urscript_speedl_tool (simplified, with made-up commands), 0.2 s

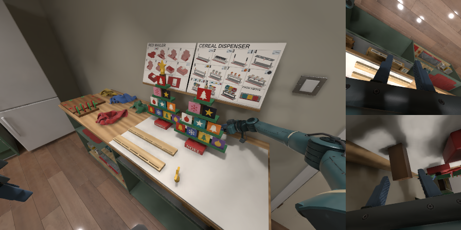R 310 487 609, -55 59 60, -74 0 -67, 58. L -380 308 137, 6 97 22, -96 0 27, 42. Base. Head -14 32. Camera 567, 0 53 85, 100 0 0

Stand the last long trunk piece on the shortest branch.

right: speedl(in_tool([0.003, 0.000, 0.043, 0.00, 0.00, 0.00]), a=5)
right: rq_move(121)
left: speedl(in_tool([0.000, 0.000, 0.000, 0.00, 0.00, 0.00]), a=5)
left: rq_move(158)
set_base([0.000, 0.000, 0.00])
set_head([0.00, 0.00])
